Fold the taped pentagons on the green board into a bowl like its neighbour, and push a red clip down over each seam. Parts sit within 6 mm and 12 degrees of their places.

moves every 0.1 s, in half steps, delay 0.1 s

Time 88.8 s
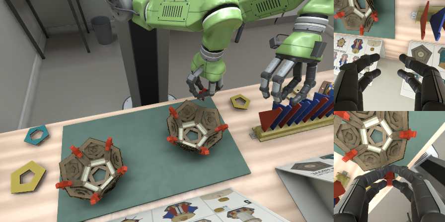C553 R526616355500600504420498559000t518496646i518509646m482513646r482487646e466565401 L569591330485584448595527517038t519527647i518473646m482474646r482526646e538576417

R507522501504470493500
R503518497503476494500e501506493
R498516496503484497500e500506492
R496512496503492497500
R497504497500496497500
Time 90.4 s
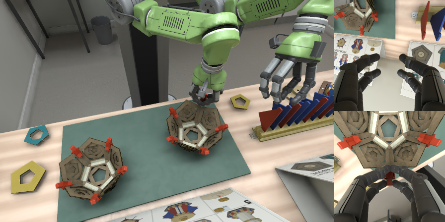C553 R528623354504600509407500536000t518496646i518509646m482513646r482487646e467566399 L568591330485584448595527517038t519527647i518473646m482474646r482526646e538576417

R493506499493498504500e503494503
R491516497
R493518490
R493518490
R493514493
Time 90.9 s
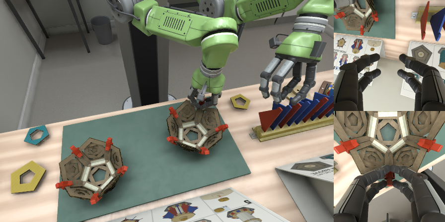C553 R527626352502600506406499535000t518496646i518509646m482513646r482487646e467565399 L568591330485584448595527517038t519527647i518473646m482474646r482526646e538576417

R496508496
R496504499
hold
R497500503
hold
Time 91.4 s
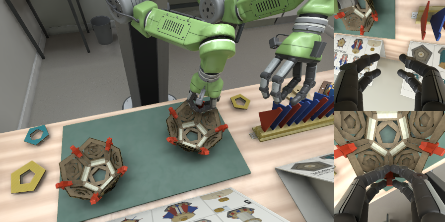C553 R526628351502600506406499535000t518496646i518509646m482513646r482487646e466566398 L568591330485584448595527517038t519527647i518473646m482474646r482526646e538576417

hold
hold
Rt500496499i500502499m500500499r500500499
Rt500484500i500512500m500508500r500492500
Rt500478501i500518501m500513501r500487501
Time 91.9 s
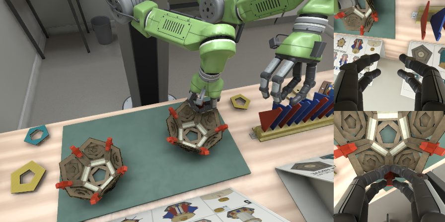C553 R526629351502600506406499535005t518491646i518511646m482514646r482486646e467566398 L568591330485584448595527517038t519527647i518473646m482474646r482526646e538576417

Rt500481501i500517501m500513501r500487501
Rt500490500
Ri500504500r500496500
hold
R497496503t500501500
R500486508
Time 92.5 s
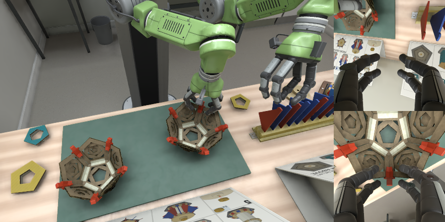C553 R526629351502600506406499535040t518472646i518527647m482527647r482473647e467566398 L568591330485584448595527517038t519527647i518473646m482474646r482526646e538576417

R502474516500502500500
R506456520499510499500
R508438521498518496500
R510418510497526492500
R510408495498532490500
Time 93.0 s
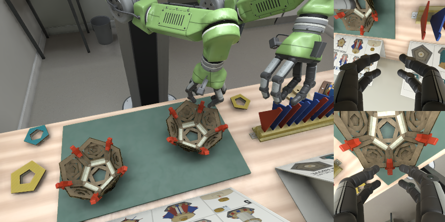C553 R528620354504600505409501541039t518473646i518527647m482527647r482473647e466566400 L568591330485584448595527517038t519527647i518473646m482474646r482526646e538576417

R505400483500534489500
R497404477501534490500
R484416476501532490500
R473432482500530492500
R457454493500528492500
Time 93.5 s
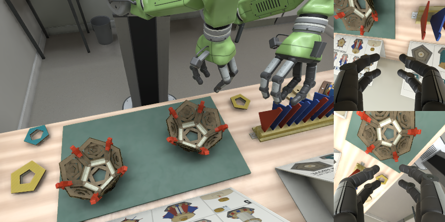C553 R528595350515599501427510568039t518473646i518527647m482527647r482473647e464558398 L568591330485584448595527517038t519527647i518473646m482474646r482526646e538576417

R444474504501526490500
R425498518504526490500e443538526
R414514529504530490500e432552537
R411532539504532490500
R412542546504532490500
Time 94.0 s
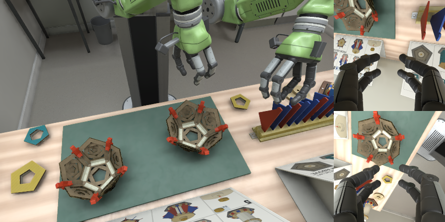C553 R512592352524597497448515584039t518473646i518527647m482527647r482473647e448569407 L568591330485584448595527517038t519527647i518473646m482474646r482526646e538576417

R416548547505530489500
R423550549505528489500
R436546544507526490500
R449538537505522491500
R467526524504516493500
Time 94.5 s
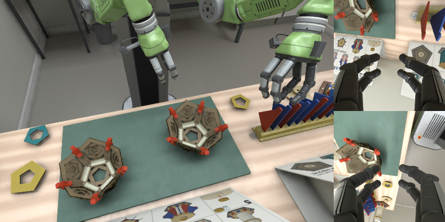C553 R493604364533594494473516595039t518473646i518527647m482527647r482473647e430581424 L568591330485584448595527517038t519527647i518473646m482474646r482526646e538576417

R482516513503510497500
R493506507501506499500
hold
hold
hold
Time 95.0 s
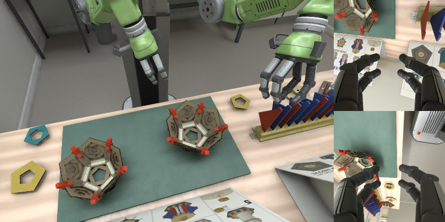C553 R490607366535593493481515597039t518473646i518527647m482527647r482473647e428583427 L568591330485584448595527517038t519527647i518473646m482474646r482526646e538576417

hold
hold
hold
hold
hold
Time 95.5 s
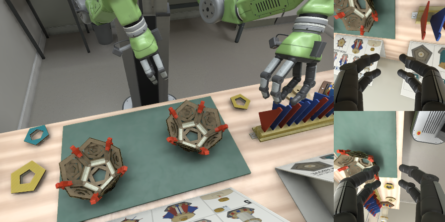C553 R490607366535593493480515597039t518473646i518527647m482527647r482473647e428583427 L568591330485584448595527517038t519527647i518473646m482474646r482526646e538576417

hold
hold
hold
hold
hold
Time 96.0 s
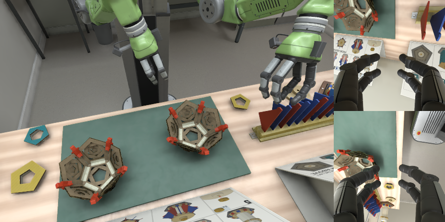C553 R490607366535593493480515597039t518473646i518527647m482527647r482473647e428583427 L568591330485584448595527517038t519527647i518473646m482474646r482526646e538576417

done
